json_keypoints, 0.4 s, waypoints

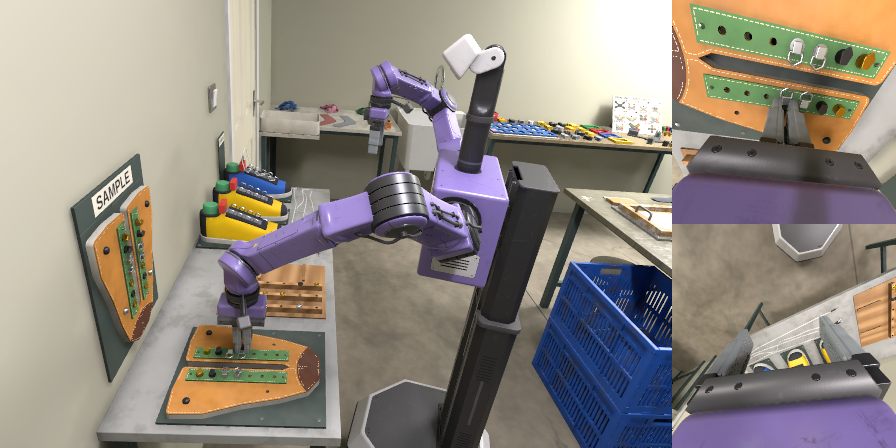R 323 -226 318, 0 0 -100, 0 100 0, 94. L 465 453 32, 1 1 -100, 96 28 1, 9. Base. Camera 141 1113 707, 19 -87 -45, -97 -25 8
{"right": {"points": [322.3, -226.1, 438.2, 322.6, -282.8, 318.1, 322.6, -168.8, 318.4]}, "left": {"points": [464.0, 451.3, 152.1, 478.8, 456.7, 32.3, 451.2, 448.6, 31.9]}, "base": [0.0, 0.0, 0.000]}

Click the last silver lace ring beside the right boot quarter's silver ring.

{"right": {"points": [325.6, -223.9, 437.9, 325.6, -280.8, 317.9, 325.6, -166.8, 318.0]}, "left": {"points": [464.0, 453.1, 151.8, 473.9, 455.6, 31.8, 454.7, 449.9, 31.8]}}
